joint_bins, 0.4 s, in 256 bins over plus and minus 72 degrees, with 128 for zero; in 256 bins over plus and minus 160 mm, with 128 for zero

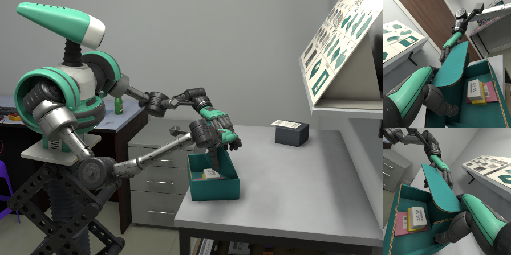R joints 48 20 -8 79 78 -86 -55, 590 -139 132, 14 40 -91, 28 86 42, 77, tips 16 0 124, 22 90 125, 4 93 125, -12 94 122, -28 95 107. L joints 54 34 -47 105 57 -48 2, 557 -12 135, 27 -35 -90, -57 69 -44, 78, tips 15 0 124, 22 -92 126, 4 -94 126, -12 -94 122, -28 -95 107. Torso joints 256. Base. Camera 721 -1409 636, -17 94 -30, 98 18 -1

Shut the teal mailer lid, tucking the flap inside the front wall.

134 128 127 127 126 128 134 204 128 128 128 127 131 128 128 128 128 128 128 128 128 128 128 131 127 131 131 120 121 140 196 128 128 128 127 126 128 128 128 128 128 128 128 128 128 128 128 128 128 128
